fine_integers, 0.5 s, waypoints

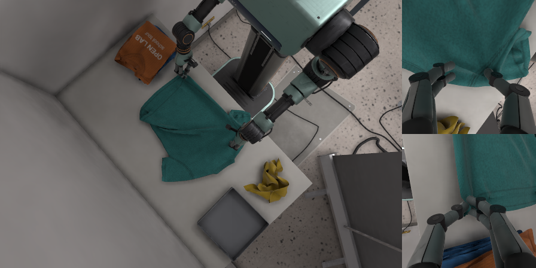R 270 -177 42, 29 27 -92, 95 1 31, 0, tips 0 -8 146, 12 3 148, -12 3 146. L 293 202 46, 9 -9 -99, -94 -33 -5, 53, tips 0 37 146, 12 -33 147, -12 -33 147. Base. Camera 496 179 1322, -7 -7 -99, -74 67 0
27031,-17671,4159,21043,22101,6376,0,0,-831,14594,1152,341,14778,-1151,337,14605,29263,20231,4616,25389,-17993,1928,5274,0,3670,14556,1151,-3317,14663,-1152,-3313,14660,0,0,0

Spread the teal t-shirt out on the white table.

27044,-17705,4161,21041,22102,6377,51,0,719,13858,1152,-994,14145,-1152,-512,14164,30297,18833,4585,25380,-18006,1916,5915,0,3892,14527,1152,-3566,14652,-1151,-3564,14650,-3,4,0
